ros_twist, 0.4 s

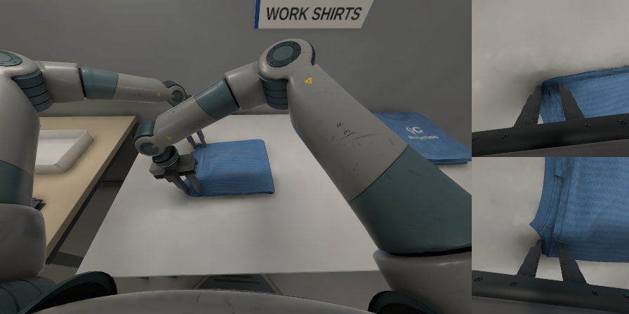R 419 183 17, 2 -19 -98, 8 -98 19, 36. L 651 204 18, 1 -19 -98, 8 -98 19, 37. Base. Head 3 49. Camera 133 7 538, 66 3 -75, 5 -100 0

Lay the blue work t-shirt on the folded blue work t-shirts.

right_twist: {linear: {x: 0.001, y: -0.011, z: -0.001}, angular: {x: -0.06, y: 0.00, z: 0.00}}
right_gripper: {position: 0.031}
left_twist: {linear: {x: 0.002, y: -0.011, z: 0.000}, angular: {x: -0.05, y: 0.00, z: 0.00}}
left_gripper: {position: 0.030}
cmd_vel: {linear: {x: 0.000, y: 0.000}, angular: {z: 0.000}}
head: {pan: 0.00, tilt: 0.00}
